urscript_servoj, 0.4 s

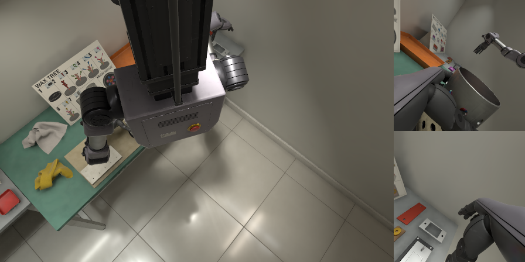R joints 23 9 79 -22 -77 55, 584 -423 273, 6 -1 -100, 56 -83 4, 96, tips 15 -12 123, 26 105 124, 5 106 125, -16 106 122, -40 102 103. L joints -7 18 67 103 -84 -39, 251 160 109, -46 -86 -24, -88 48 -3, 96, tips 21 11 123, 26 -109 122, 5 -103 125, -16 -102 121, -38 -95 107. Torso joints 694. Base. Camera -417 78 1432, 36 -15 -92, -31 -95 4
servoj([0.4040, 0.1537, 1.3774, -0.3902, -1.3396, 0.9683]) # right
rq_move(0) # right
set_thumb([0.015, -0.012, 0.123]) # right
set_index([0.026, 0.105, 0.124]) # right
set_middle([0.005, 0.106, 0.125]) # right
set_ring([-0.016, 0.106, 0.122]) # right
set_little([-0.040, 0.102, 0.103]) # right
servoj([-0.1226, 0.3129, 1.1619, 1.7906, -1.4644, -0.6754]) # left
rq_move(0) # left
set_thumb([0.021, 0.011, 0.123]) # left
set_index([0.026, -0.109, 0.122]) # left
set_middle([0.005, -0.103, 0.125]) # left
set_ring([-0.016, -0.102, 0.121]) # left
set_little([-0.038, -0.095, 0.107]) # left
set_torso([0.694])
set_base([0.000, 0.000, 0.0000])

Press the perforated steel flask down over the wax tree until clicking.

servoj([0.4054, 0.1541, 1.3759, -0.3898, -1.3392, 0.9682]) # right
servoj([-0.1222, 0.3129, 1.1649, 1.7883, -1.4634, -0.6710]) # left
set_thumb([0.020, 0.013, 0.123]) # left
set_index([0.026, -0.111, 0.121]) # left
set_middle([0.005, -0.107, 0.125]) # left
set_ring([-0.016, -0.106, 0.121]) # left
set_little([-0.039, -0.099, 0.105]) # left
set_base([0.000, 0.000, -0.0001])
